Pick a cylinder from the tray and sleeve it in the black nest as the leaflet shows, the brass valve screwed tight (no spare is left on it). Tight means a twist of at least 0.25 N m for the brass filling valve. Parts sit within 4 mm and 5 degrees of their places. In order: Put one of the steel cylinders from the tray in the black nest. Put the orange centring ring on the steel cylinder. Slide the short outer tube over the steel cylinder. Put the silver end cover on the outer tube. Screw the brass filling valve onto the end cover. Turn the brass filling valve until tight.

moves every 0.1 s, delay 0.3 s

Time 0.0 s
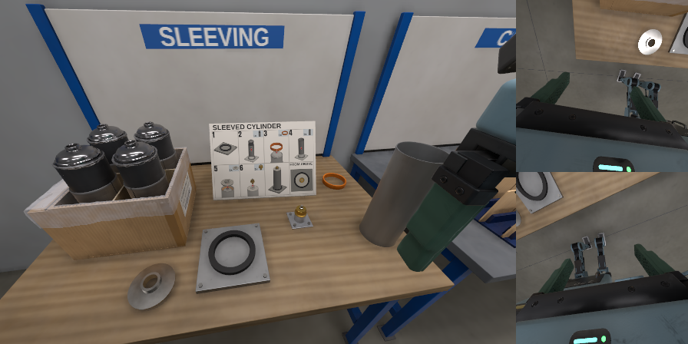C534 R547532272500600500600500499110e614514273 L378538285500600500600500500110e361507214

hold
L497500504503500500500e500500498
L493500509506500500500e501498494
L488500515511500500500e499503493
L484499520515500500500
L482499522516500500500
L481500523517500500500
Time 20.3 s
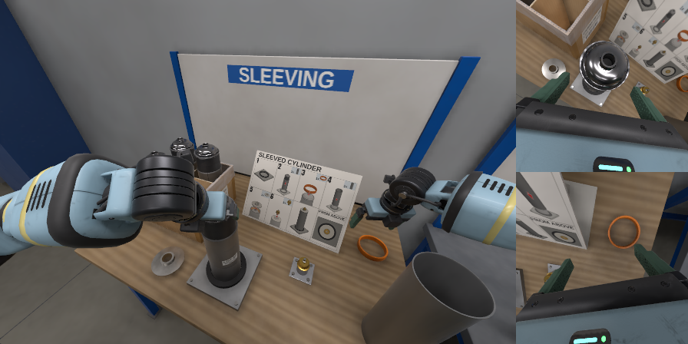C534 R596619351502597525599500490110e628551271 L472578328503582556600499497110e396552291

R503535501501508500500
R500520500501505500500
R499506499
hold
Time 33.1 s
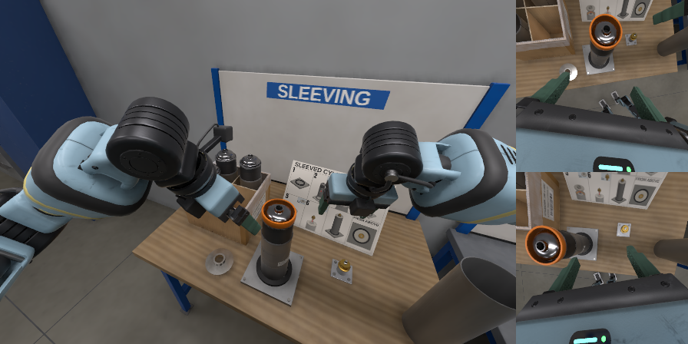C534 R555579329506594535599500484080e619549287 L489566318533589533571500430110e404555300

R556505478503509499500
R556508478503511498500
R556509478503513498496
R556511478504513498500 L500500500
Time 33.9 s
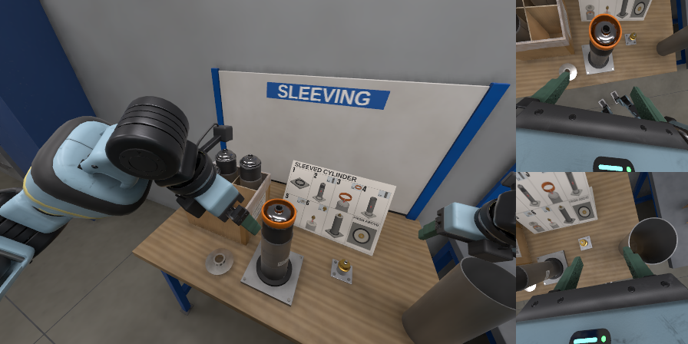C534 R604583309522589540588500452073e646545239 L489566318533589533571499430110e404555300

R534506487502507499500
R518504493
hold
hold
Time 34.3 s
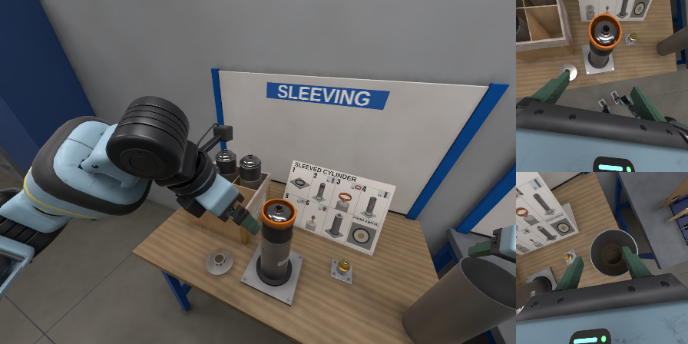C534 R625587301530587540580500440070e646540214 L489566318533589533571499430110e404555301

R500500500
R501501500
R502510501500501499500
R502520501
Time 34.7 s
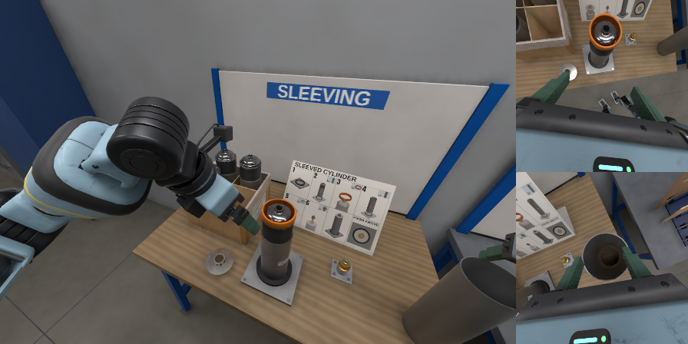C534 R627587300531587539579500438070e645539210 L489566318533589533572499430110e404555300

R501524501
R501523500
R501519500
R500513500500500500540
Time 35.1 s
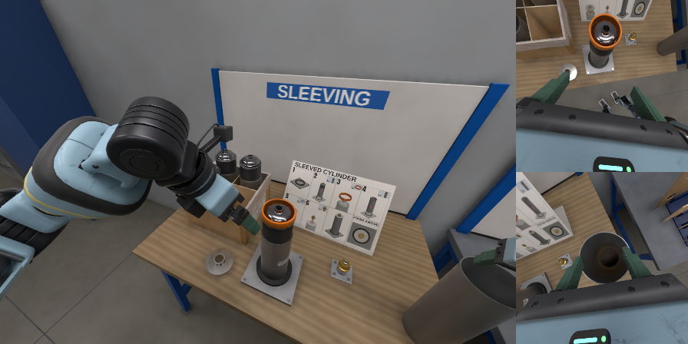C534 R628593300532586539578499437070e646539210 L489566318533589533572499430110e404555301

R499506500
hold
hold
hold
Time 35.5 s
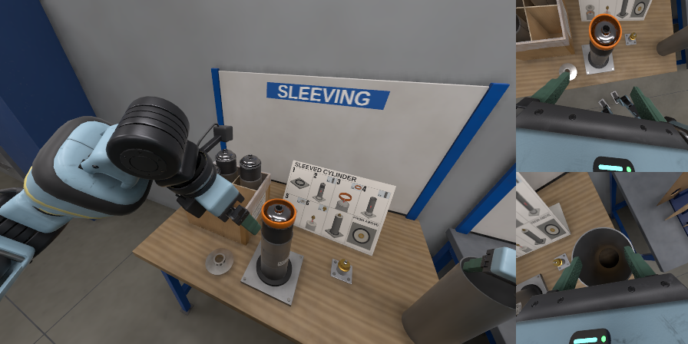C534 R628600300532586539578499437083e646539212 L489566318533589533571499430110e404555301

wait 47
R500489500
R499476500
R496460504501499500500
R489452506502498500500e501504504
R481453510502495500500
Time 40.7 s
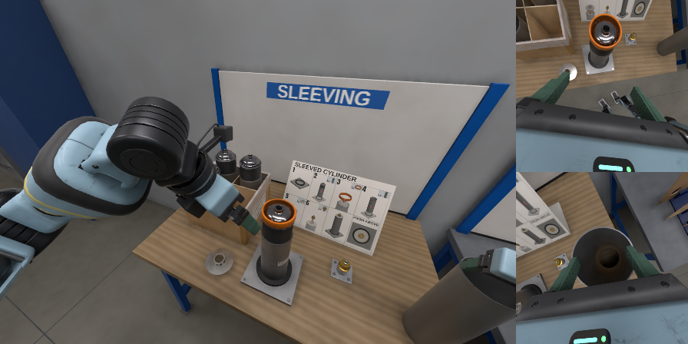C534 R628600299531587538578499437084e645539211 L489566318533589533572499430110e404555300

R474456514503493500500
R471458516503493500500
R470458515503493500500
R470458514503493500500
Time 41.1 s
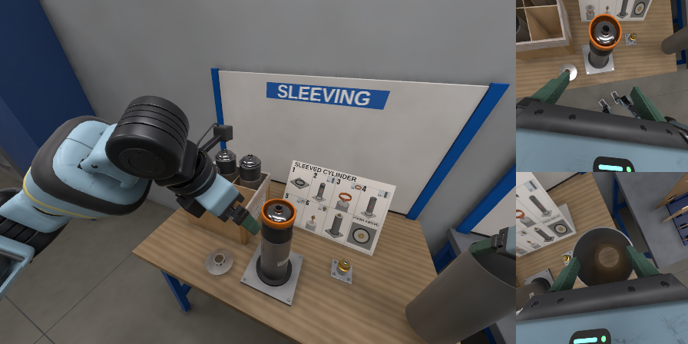C534 R624584301529588538580499441084e646540214 L489565318533589533571500430110e404555301

R470458514503493500500
R470458515503493500500
R470458515504492501500
R470459514504493501500e489491540
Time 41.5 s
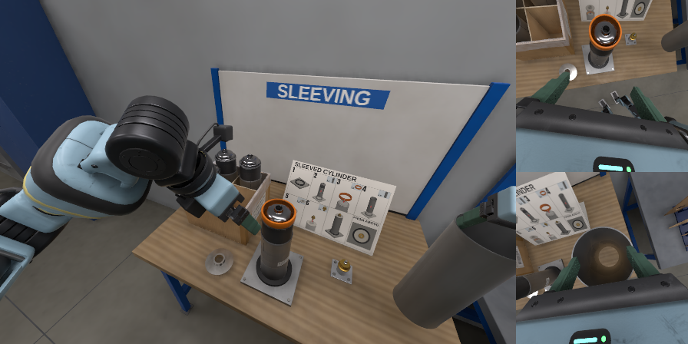C534 R611568307524588541586500449084e646542230 L489565318533589533572500430110e404555300

R470460513503493501500e486485539
R469460513502493501500e484478536
R470461512502493501500e484472528
R470459512503493500500e484466521
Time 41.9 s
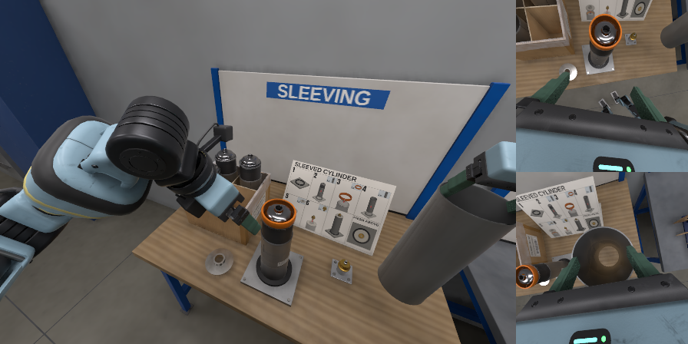C534 R599552314518588545591502459084e643541250 L489566318533589533572500430110e404555300

R470459512503492500500e483463516
R469461512502492501500e482463513
R468461513503492501500e480463511
R467464514503492501500e479463508
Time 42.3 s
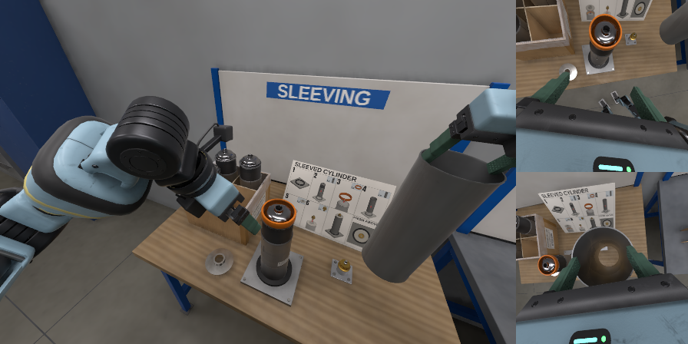C534 R586537320512588547595503469084e635529263 L489566318533589533572499430110e404555300

R464465515503491501500e476466510
R461472515502492501500
R459477516502493501500
R458482518502493501500
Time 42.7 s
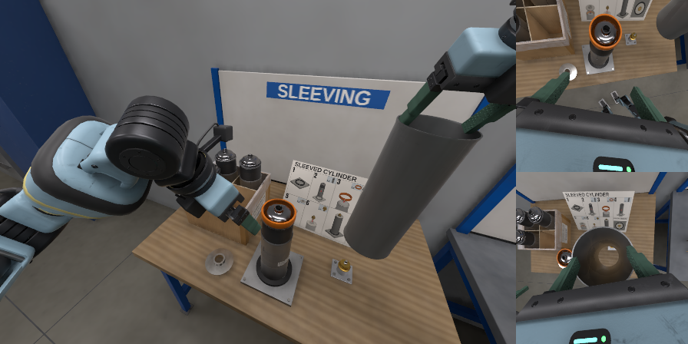C534 R572522326505587548598505481084e627513268 L489565318533589533572500430110e404555300

R458486518502494501500
R456490518502493501500
R456493517501493501500
R456495517501493501500
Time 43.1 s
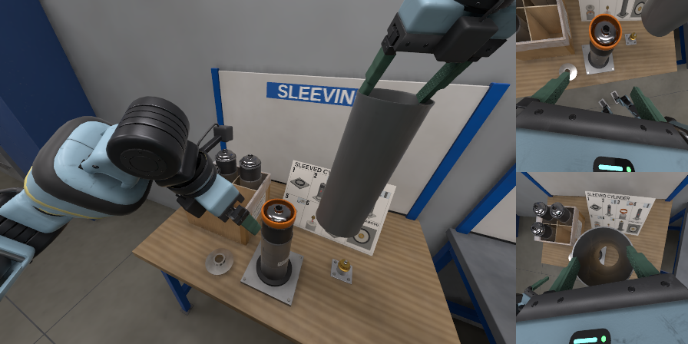C534 R555513334498587549600506493084e614505277 L489566318533589533572499430110e404555300

R458496517501493501500e468492513
R465496514501494501500
R474495509501496501500
R487495504
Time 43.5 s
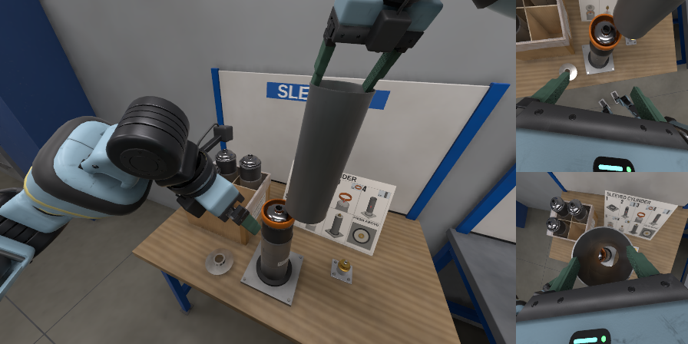C534 R536511343492587549600507503084e599502286 L489566318533589533572499430110e404555300

hold
hold
hold
hold
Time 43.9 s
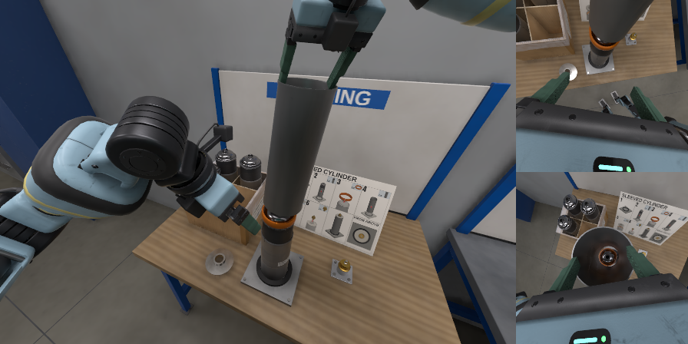C534 R524511348488587548599508510084e590500289 L489566318533589533572499430110e404555300

hold
hold
R503505495501499503500
R505513494500499505500
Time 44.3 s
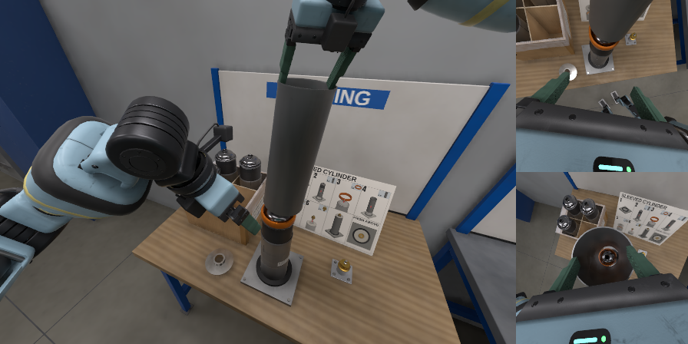C534 R525511348489587548599508509084e590500289 L489566318533589533571499430110e404555300

R503514495500499504500
R498507497
R492501498500500500500
R489498498500500499500
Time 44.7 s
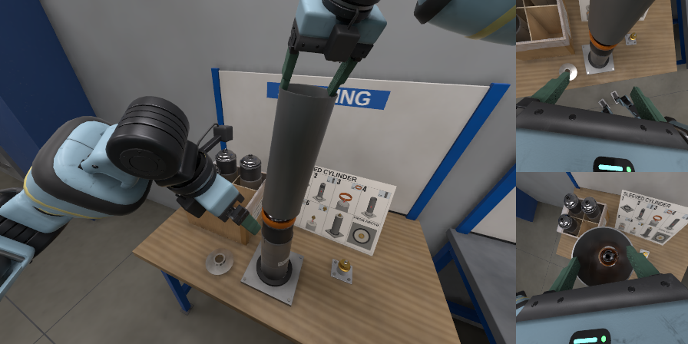C534 R526516347485586548599511510084e595504290 L489566318533589533571499430110e404555300

R487497498500500497500
R487499499501500496500
R489502500501500497500
R492505499500500498500
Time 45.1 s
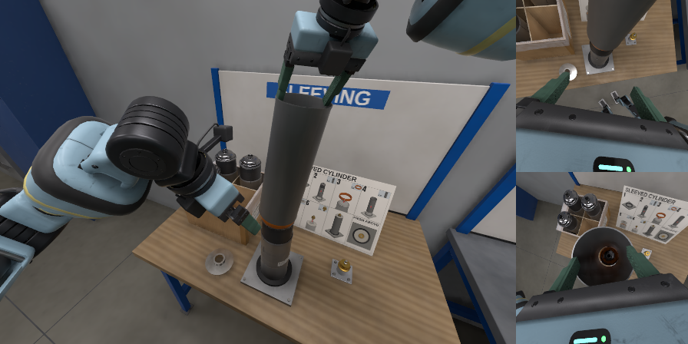C534 R523518347486587548599510511084e593504291 L489566318533589533572499430110e404555300

R497509499
R500510499
R501505499
hold
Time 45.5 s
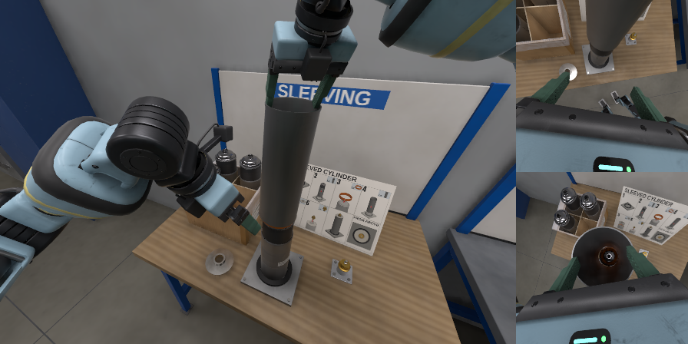C534 R519521347492587548599504510084e587503292 L489566318533589533572499430110e404555300

R500495498
hold
R500497498
R501505498
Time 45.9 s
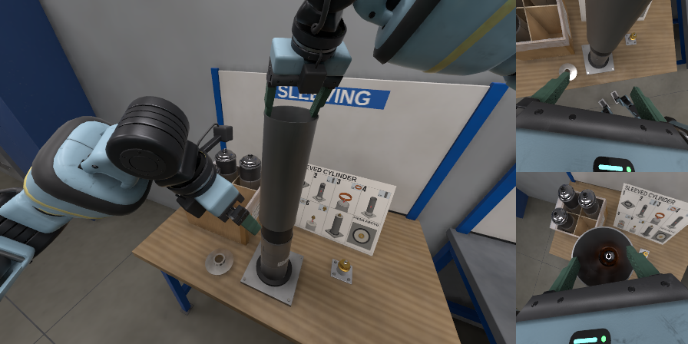C534 R518525347491587548599504510084e588505293 L489566318533589533572499430110e404555300

R502514499
R503521499
R502522499
R502519498
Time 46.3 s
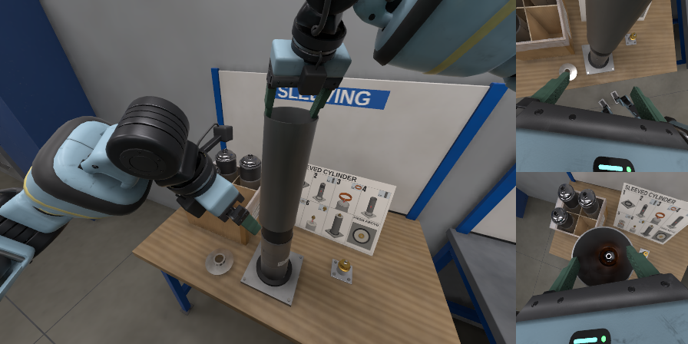C534 R519527347491587548599504511084e589506293 L489566318533589533571499430110e404555300

R500516498
R499513498
R499511498
R500506498
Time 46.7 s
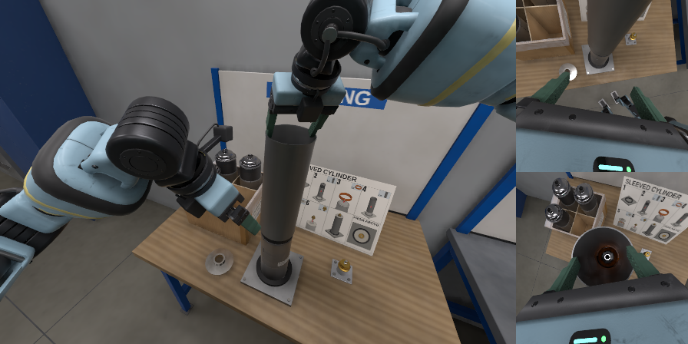C534 R520538348491587548599504510084e593511295 L489566318533589533572499430110e404555300

hold
hold
hold
R496510498500500499500
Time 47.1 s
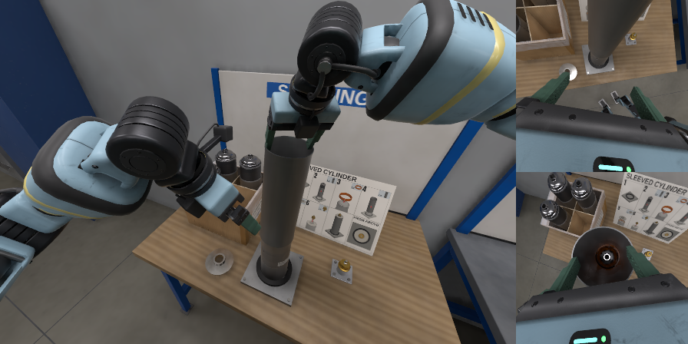C534 R519544348492587548599504510084e594514296 L489566318533589533572499430110e404555300

R491525497501500498500e495505504
R489536497500500497500
R489536497501500497500
R492542497
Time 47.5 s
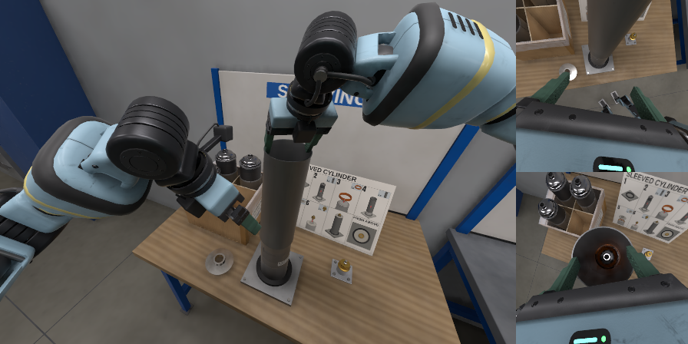C534 R518548348493588548599503510084e593515296 L489566318533589533571499430110e404555300

R496545499
R498546499499499501500
R499545499
R499539499
